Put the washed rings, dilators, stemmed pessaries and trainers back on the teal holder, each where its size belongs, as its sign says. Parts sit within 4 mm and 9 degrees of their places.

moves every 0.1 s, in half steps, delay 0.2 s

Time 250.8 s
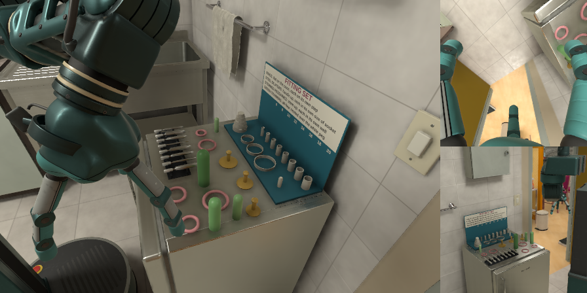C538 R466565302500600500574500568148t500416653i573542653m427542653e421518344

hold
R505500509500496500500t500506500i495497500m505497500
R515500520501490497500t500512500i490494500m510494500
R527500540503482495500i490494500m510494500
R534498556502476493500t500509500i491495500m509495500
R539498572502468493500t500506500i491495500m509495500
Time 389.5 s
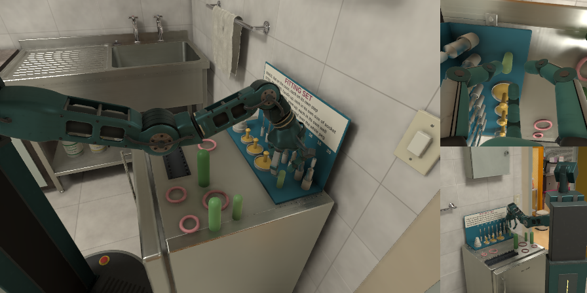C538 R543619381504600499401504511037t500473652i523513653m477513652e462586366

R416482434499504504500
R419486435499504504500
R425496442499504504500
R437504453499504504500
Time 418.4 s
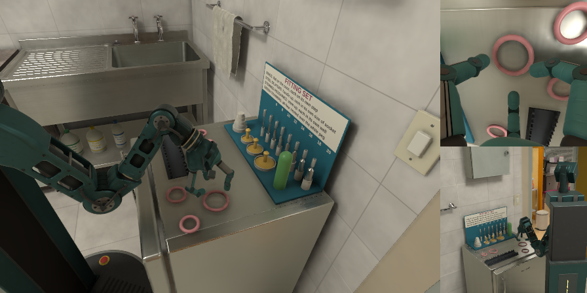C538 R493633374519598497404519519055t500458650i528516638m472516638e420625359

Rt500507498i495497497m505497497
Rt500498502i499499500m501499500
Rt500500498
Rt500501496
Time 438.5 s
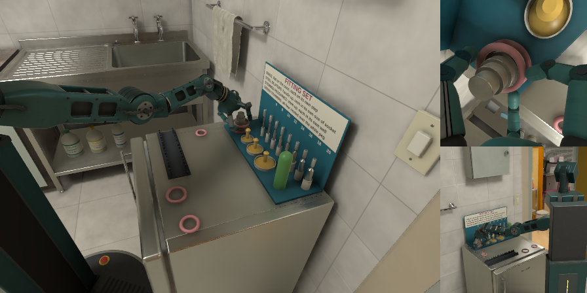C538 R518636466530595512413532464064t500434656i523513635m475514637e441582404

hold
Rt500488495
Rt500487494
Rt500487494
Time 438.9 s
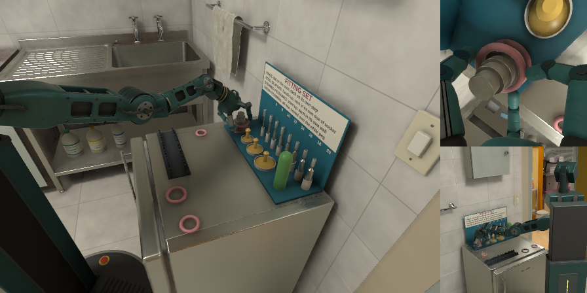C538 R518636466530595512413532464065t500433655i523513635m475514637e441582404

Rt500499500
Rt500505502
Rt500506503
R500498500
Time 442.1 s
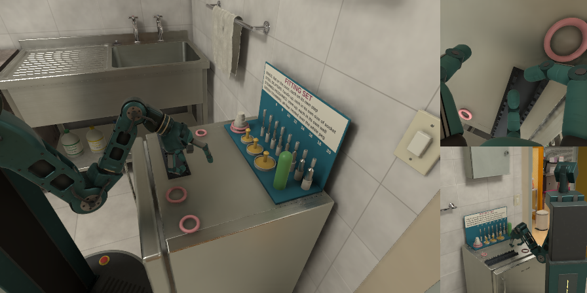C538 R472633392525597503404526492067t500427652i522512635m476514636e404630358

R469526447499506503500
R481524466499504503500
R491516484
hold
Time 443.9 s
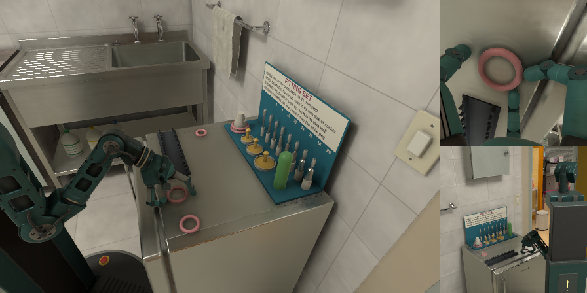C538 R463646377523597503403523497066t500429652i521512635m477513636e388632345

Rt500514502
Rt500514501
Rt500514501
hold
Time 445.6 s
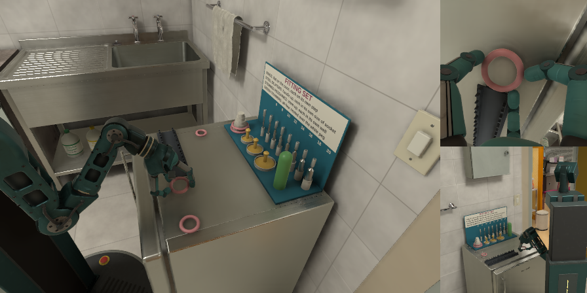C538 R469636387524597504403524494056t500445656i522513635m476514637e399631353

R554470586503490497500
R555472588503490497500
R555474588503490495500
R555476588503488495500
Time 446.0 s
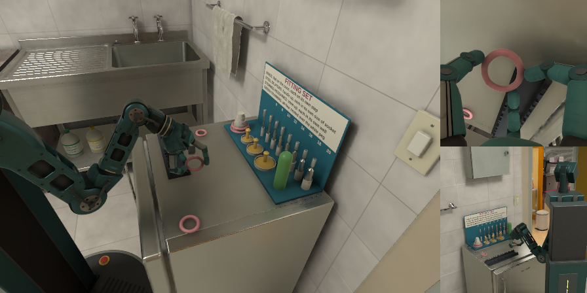C538 R479631403525597507404526488056t500445656i522513635m476514637e412626366

R557478589503488495500
R557478589503488495500
R555478588505490494500
R555480588505490494500
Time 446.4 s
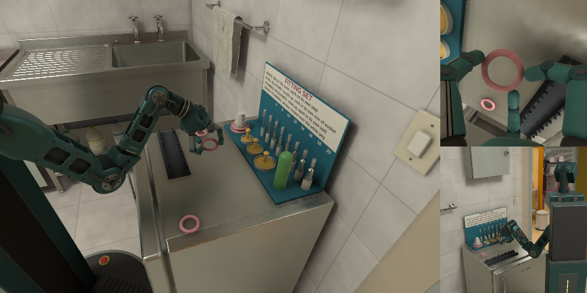C538 R491626422528596510406529480056t500445656i522513635m476514637e422619378

R555482589503488495500
R557482589503488495500
R557482589503490495500
R557484589505490494500
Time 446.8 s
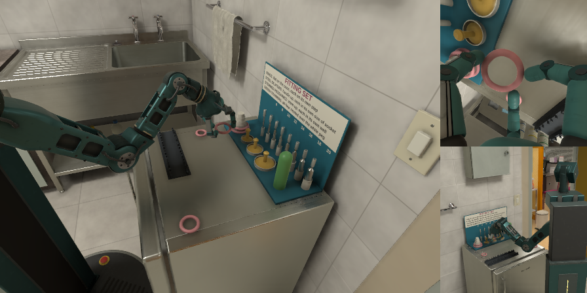C538 R503622441529595513409532473056t500445656i522513635m476514637e431608389

R555486588505490494500
R549490577503492497500
R544496566503492497500
R532506549503494497500
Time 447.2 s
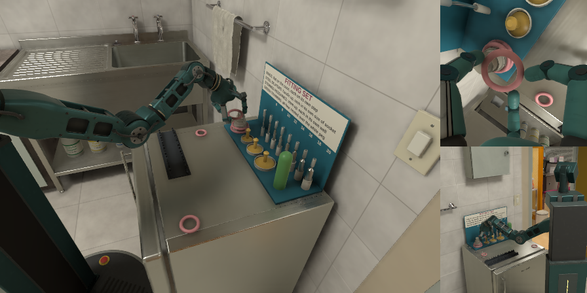C538 R514619459530594516412534468056t500445656i522513635m476514637e438593398

R520512529503496497500
R509510514
R503504503
hold
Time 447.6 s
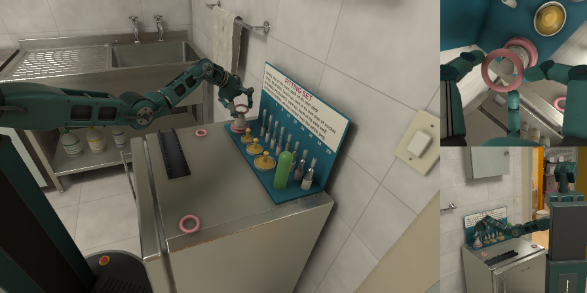C538 R519620467531593519413536466056t500445656i522513635m476514637e441584402

hold
R499506498495500497500
R499516498492500494500
R500534500
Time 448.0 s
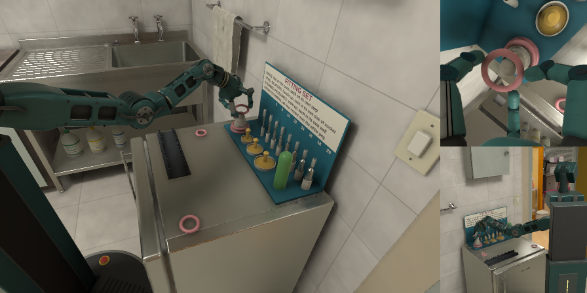C538 R519621467532593518414536465056t500445656i522513635m476514637e441584402

R500550500
R500550500
R499538498
R500520500500500500500
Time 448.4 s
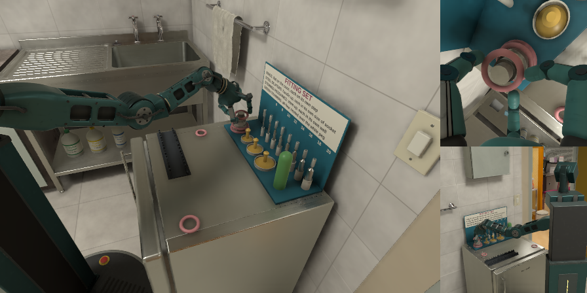C538 R519630466534593515414537464056t500445656i522513635m476514637e440585402

hold
hold
hold
Rt500497499
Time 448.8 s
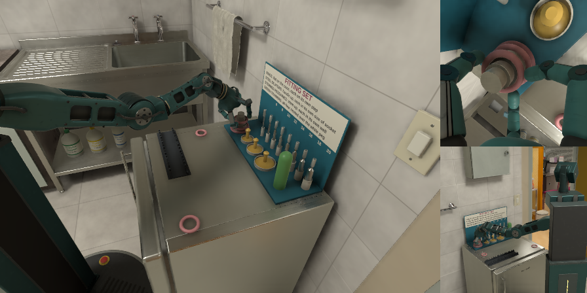C538 R519632466534593515414537464055t500445656i522512635m476514636e440585402

hold
hold
Rt500497499
hold
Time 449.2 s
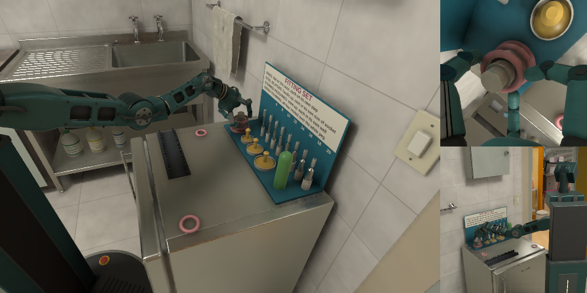C538 R519632467534593515414537464057t500442655i521512635m476514636e440585402

hold
hold
hold
hold
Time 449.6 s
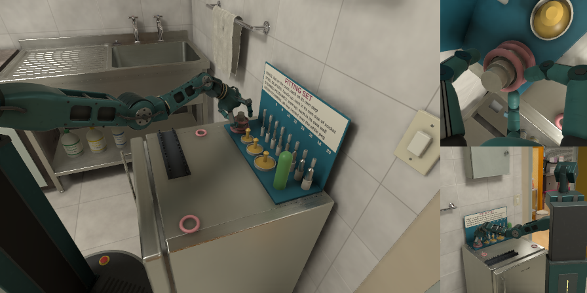C538 R519632467534593515414537464059t500439654i521512635m477514636e440585402

R497490497t500494498
R492478496
R492454496
R494436495
R493446485498502501500
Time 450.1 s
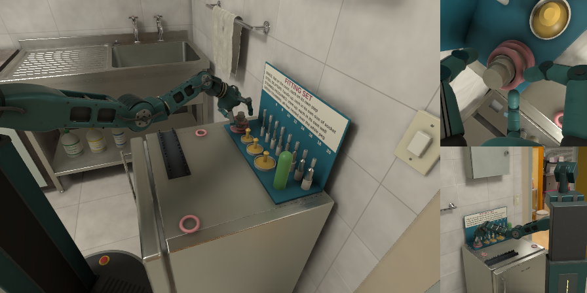C538 R518629466534593515414537464061t500434652i520512634m477513636e439587402

R496476487
hold
hold
R501490504
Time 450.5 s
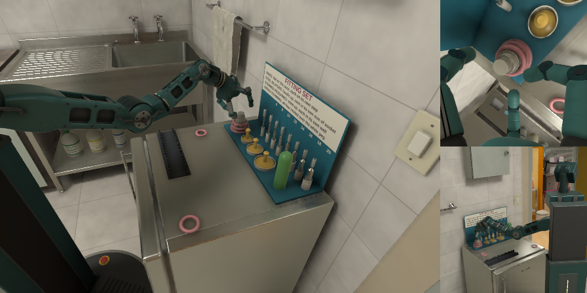C538 R517620464534593515414537465061t500433652i520512634m478513636e439587402

R499480503
R489484478501504502500
R478494444501508502500
R469506415501512502500
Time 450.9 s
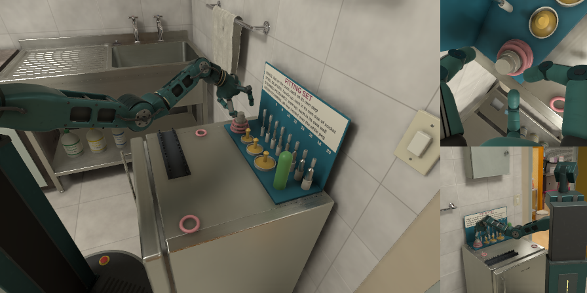C538 R517618464534593515414537465061t500433652i520512634m478513636e439588401

R467510403501514502500
R466516399499514503500
R464518398499516503500
R464518398499518504500
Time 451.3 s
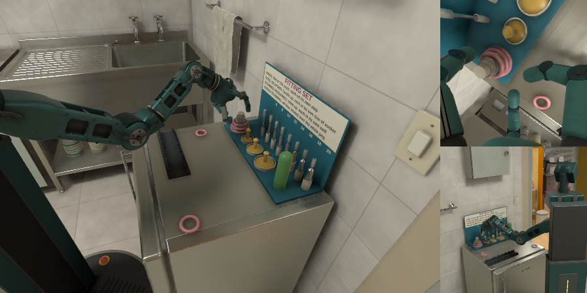C538 R511619447534593513411536473061t500433652i520512634m478513636e434603391

R464518398499520504500
R464520398497520505500
R464520400497520505500
R466518399499522504500
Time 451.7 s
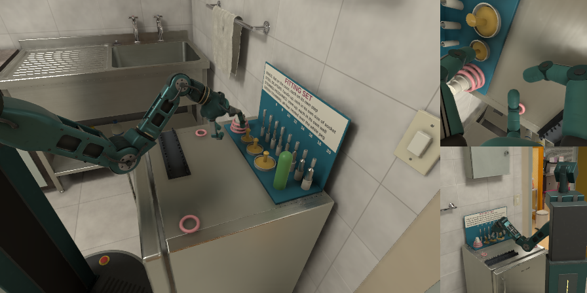C538 R503623425533594509407534485061t500433652i520512634m478513636e428615380

R466518399499522503500
R464518400499522503500
R464518400497522505500
R464518400499520504500
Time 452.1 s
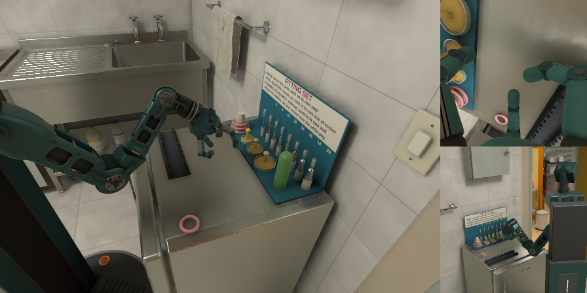C538 R496626404532595504405532499061t500433652i520512634m478513636e421622370

R464518400499520504500
R464518400499518504500
R464518400499516503500
R464520400499516503500
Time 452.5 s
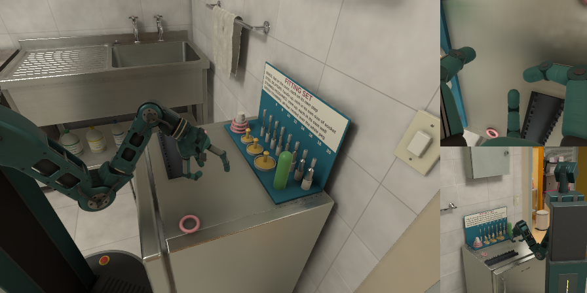C538 R488630383529596499405529513061t500433652i520512634m478513636e413627360

R466520404499516503500
R469520413499512503500
R475522426499510503500
R481524447499508503500
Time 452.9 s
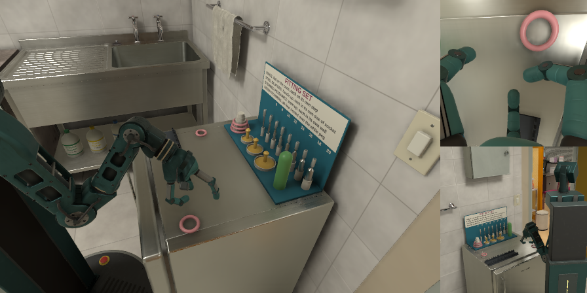C538 R481634362528596496407528523061t500433652i520512634m478513636e404631351

R487522464498506501500
R493514483
hold
hold
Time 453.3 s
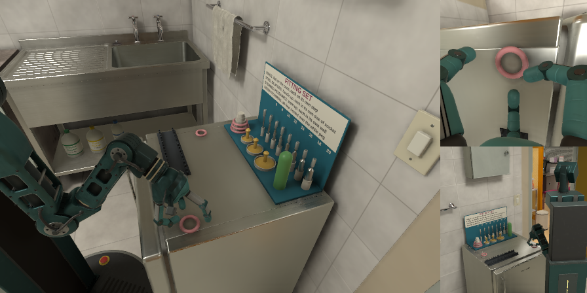C538 R477639352526596494408527528061t500433652i520512634m478513636e397632348

hold
R500512500t500502500
R500526500498500501500
R500532500
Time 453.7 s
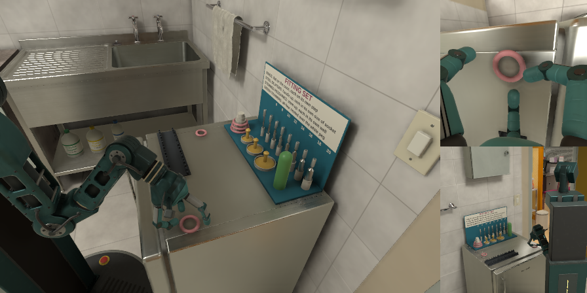C538 R477640352526596494408527528061t500434652i520512634m478513636e396632348

R498530501
R498518501
hold
R500502500
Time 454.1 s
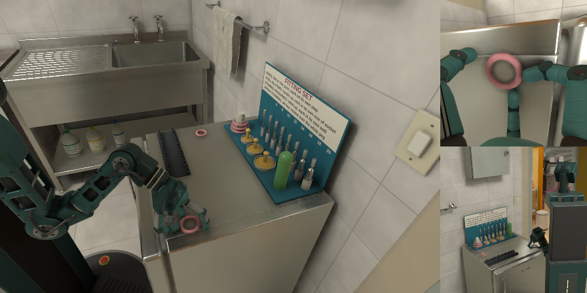C538 R477645352526596493408527527059t500435652i520512634m478513635e393632347

Rt500501500
Rt500505500
Rt500512501
Rt500512501
Rt500512501
Rt500512500
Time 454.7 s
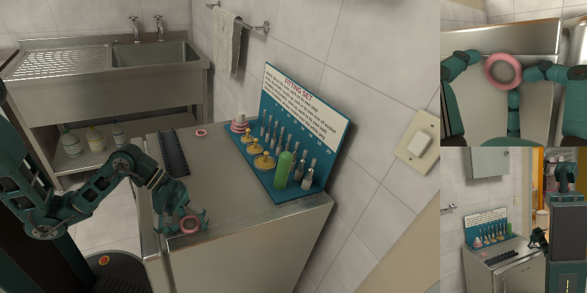C538 R477646352526596493408527528052t500447653i520512634m478513635e393632347

Rt500512500
hold
Rt500509500m501500500
Rt500507499i498499499
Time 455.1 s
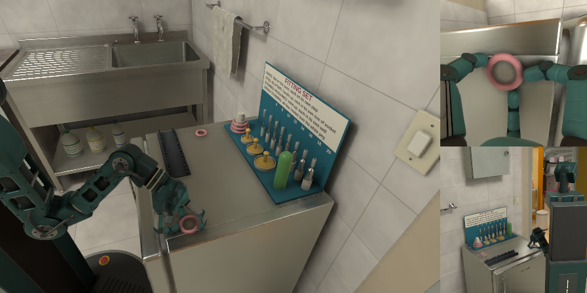C538 R477645352527596493408528527050t500451654i521512634m477513636e392632347

Ri497499499m502500499
Rt500507499m502500499
hold
hold
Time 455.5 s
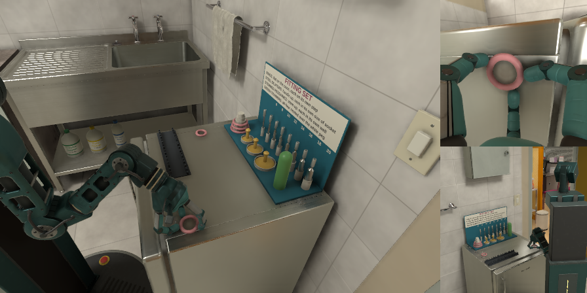C538 R477645352527596493408528527050t500452654i521512635m477513636e392632347

R501492504t500504499
R503478510501498502500
R512470530500496500500t500504500
R521470552500492500500
R528472575502490499500
